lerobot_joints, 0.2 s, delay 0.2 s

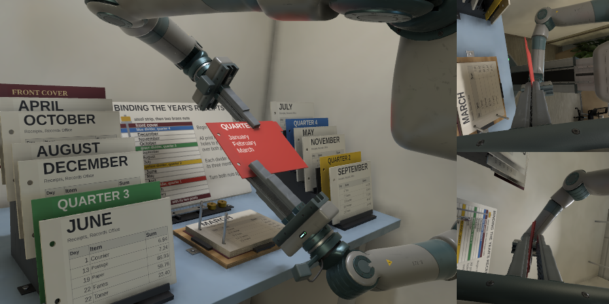R joints 7 14 -79 102 -121 -61 13, 395 108 188, 75 35 56, -57 -8 82, 14. L joints 89 19 -105 73 -34 94 -28, 511 30 259, -77 -29 -57, -57 -9 82, 1. Torso joints 747. Base. Camera -177 580 383, 80 -57 -21, -56 -82 10
{"right_j1.pos": 7.2, "right_j2.pos": 14.1, "right_j3.pos": -79.0, "right_j4.pos": 101.8, "right_j5.pos": -120.5, "right_j6.pos": -61.1, "right_j7.pos": 12.9, "right_grip.pos": 11, "left_j1.pos": 89.5, "left_j2.pos": 18.9, "left_j3.pos": -104.6, "left_j4.pos": 72.9, "left_j5.pos": -33.6, "left_j6.pos": 94.2, "left_j7.pos": -27.5, "left_grip.pos": 1, "t1.pos": 746.7, "forward.pos": 0.0, "left.pos": 0.0, "turn_left.pos": 0.0}

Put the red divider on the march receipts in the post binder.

{"right_j1.pos": 7.4, "right_j2.pos": 14.1, "right_j3.pos": -79.1, "right_j4.pos": 101.5, "right_j5.pos": -120.8, "right_j6.pos": -61.4, "right_j7.pos": 13.4, "right_grip.pos": 0, "left_j1.pos": 89.5, "left_j2.pos": 18.9, "left_j3.pos": -104.6, "left_j4.pos": 72.9, "left_j5.pos": -33.6, "left_j6.pos": 94.3, "left_j7.pos": -27.5, "left_grip.pos": 0, "t1.pos": 746.7, "forward.pos": -0.1, "left.pos": 0.2, "turn_left.pos": 0.0}
